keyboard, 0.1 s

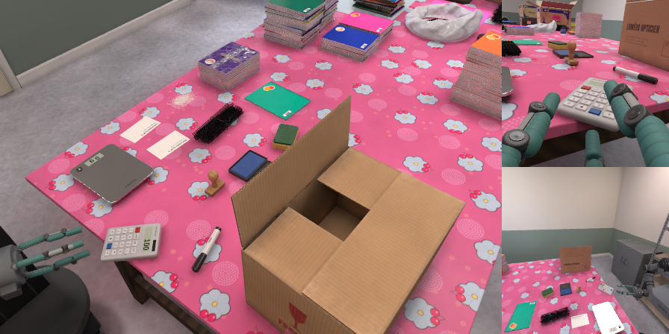R -458 800 532, 90 6 44, 34 -73 -59, 57. Base. Camera 848, -2 71 70, 100 3 0

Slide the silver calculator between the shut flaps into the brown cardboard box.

> f4 s1 i3 e3
